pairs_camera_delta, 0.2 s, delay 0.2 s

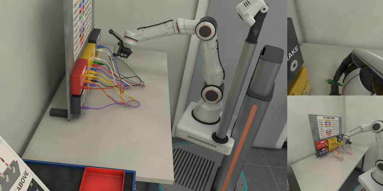R -199 -238 1896, -57 62 54, 25 -50 83, 0, tips 24 52 154, 26 80 157, 9 62 95, -14 58 85, -30 58 77. Base. Camera 918, 11 -83 -55

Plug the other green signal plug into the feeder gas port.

position x=+18 y=-49 z=-83 rotation rx=-2.1 ry=-1.4 rz=-1.2 thumb thumb_x=+2 thumb_y=+12 thumb_z=-5 index index_x=+3 index_y=-13 index_z=-6 middle middle_x=+0 middle_y=+1 middle_z=-6 ring ring_x=-1 ring_y=+2 ring_z=-4 little little_x=+0 little_y=+1 little_z=-4 | base forward=+0 left=+0 turn_left=+0.0
